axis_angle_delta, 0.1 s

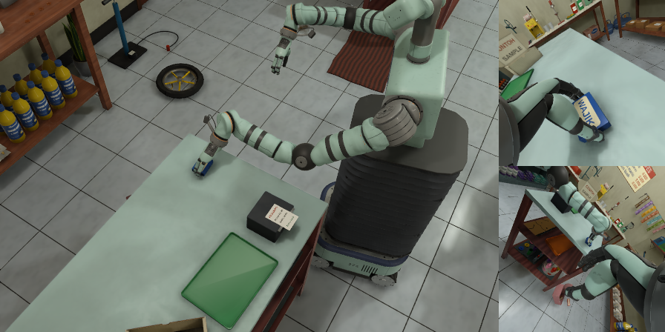R 493 -102 969, 2 10 -100, 26 96 10, 44, tips 13 11 105, 18 67 105, 3 67 106. L 664 321 821, 29 -4 -96, -14 -99 0, 68, tips 13 4 105, 18 -76 105, 3 -76 106. Base. Camera 218 1237 2180, 17 -57 -80, -95 -30 2

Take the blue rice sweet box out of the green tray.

right position: 0.0 0.0 0.0; rotation: 0.45 0.89 -0.02 0.1; gripper: 4.3; thumb: 0.0 0.0 0.0; index: 0.0 0.1 0.0; middle: 0.0 0.0 0.0
left position: -0.1 0.0 0.0; gripper: 7.0; thumb: 0.0 0.1 0.0; index: 0.0 -0.1 0.0; middle: 0.0 -0.3 0.0
base: 0.0 0.0 0.0
